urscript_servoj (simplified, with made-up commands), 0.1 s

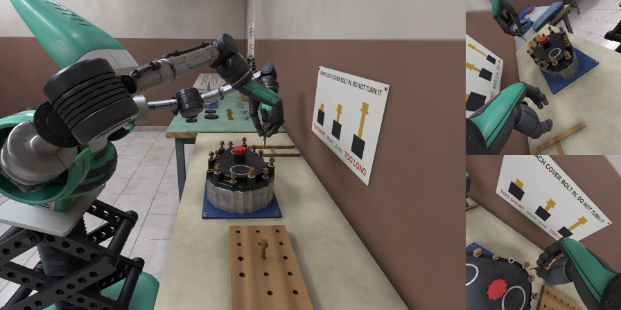R joints 145 34 -101 96 87 -79 63, 595 -74 212, 4 -1 -100, 100 0 4, 3, tips 15 38 125, 23 56 125, 6 56 125, -10 40 63, -21 40 57. L joints 105 32 -53 49 100 -103 -67, 647 225 119, -1 2 -100, 0 100 2, 30, tips 15 -24 124, 24 -69 125, 6 -69 125, -10 -40 66, -21 -39 60. Torso joints 115. Base. Camera 485 -762 429, 4 92 -38, 100 -4 1
right: servoj([2.5338, 0.5925, -1.7564, 1.6820, 1.5150, -1.3767, 1.0964])
right: rq_move(248)
right: set_thumb([0.015, 0.038, 0.125])
right: set_index([0.023, 0.056, 0.125])
right: set_middle([0.006, 0.056, 0.125])
right: set_ring([-0.010, 0.040, 0.063])
right: set_little([-0.021, 0.040, 0.057])
left: servoj([1.8263, 0.5625, -0.9337, 0.8623, 1.7470, -1.8050, -1.1766])
left: rq_move(176)
left: set_thumb([0.015, -0.024, 0.124])
left: set_index([0.024, -0.069, 0.125])
left: set_middle([0.006, -0.069, 0.125])
left: set_ring([-0.010, -0.040, 0.066])
left: set_little([-0.021, -0.039, 0.060])
set_torso([0.115])
set_base([0.000, 0.000, 0.0000])

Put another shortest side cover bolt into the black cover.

right: servoj([2.5106, 0.4411, -1.7727, 1.5657, 1.5101, -1.3448, 1.1384])
right: rq_move(252)
right: set_thumb([0.015, 0.039, 0.124])
right: set_index([0.023, 0.055, 0.125])
right: set_middle([0.006, 0.055, 0.125])
right: set_ring([-0.010, 0.040, 0.064])
right: set_little([-0.021, 0.040, 0.058])
left: servoj([1.8271, 0.5628, -0.9332, 0.8642, 1.7476, -1.8055, -1.1743])
left: set_thumb([0.015, -0.025, 0.124])
left: set_ring([-0.010, -0.041, 0.066])
left: set_little([-0.021, -0.039, 0.059])
set_base([0.000, 0.000, 0.0002])
